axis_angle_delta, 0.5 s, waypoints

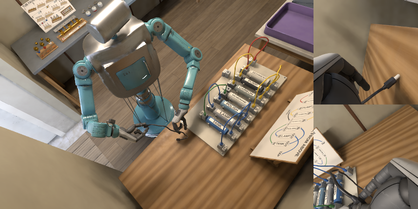R 497 -114 309, -17 93 -34, 88 -2 -48, 3, tips 16 33 124, 16 58 126, 7 45 63. L 541 61 85, 63 -11 -77, -9 98 -20, 18, tips 15 -24 124, 15 -70 125, 7 -43 74. Base. Camera 896 -84 1147, -49 9 -87, 50 84 -20

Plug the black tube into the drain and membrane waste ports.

right position: 0.0 0.0 0.0; rotation: -0.99 -0.09 0.12 0.7; gripper: 0.0; thumb: 0.1 1.8 -0.6; index: 0.3 -1.7 -0.7; middle: 0.0 0.0 0.0
left position: 0.0 0.0 0.0; gripper: 1.8; thumb: 0.0 0.0 0.0; index: 0.0 0.0 0.0; middle: 0.0 0.0 0.0
base: 0.0 0.0 0.0
